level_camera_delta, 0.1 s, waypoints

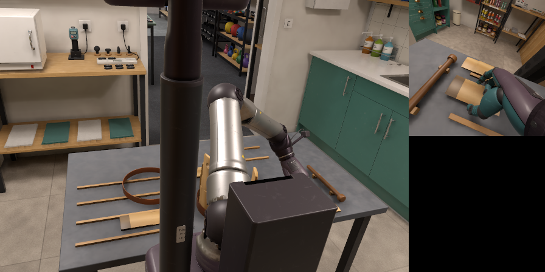R 415 714 969, 34 93 12, 30 1 -95, 33, tips 15 16 124, 15 84 125, 6 43 68, -10 40 61, -21 40 55. Base. Camera 729, 3 47 88, 100 -7 0

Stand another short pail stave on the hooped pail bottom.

R500480500501500500485t501511498i501487499m500500496r500501496l500500498 B500500500
